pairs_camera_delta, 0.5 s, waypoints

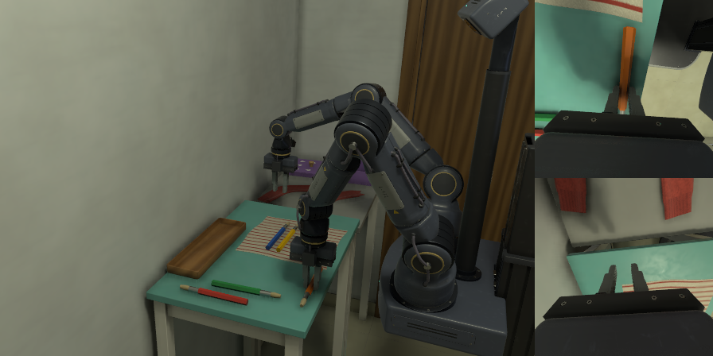R 45 36 1777, -1 93 36, 93 15 -35, 26. L 115 277 1316, -1 94 35, 94 13 -32, 16. Base. Camera 744, 1 -93 -36

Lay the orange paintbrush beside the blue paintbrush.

R: position x=+0 y=+0 z=+0 | L: position x=-22 y=-75 z=+36 rotation rx=+0.1 ry=+0.3 rz=+0.3 grip=-6 | base forward=+0 left=+0 turn_left=+0.0
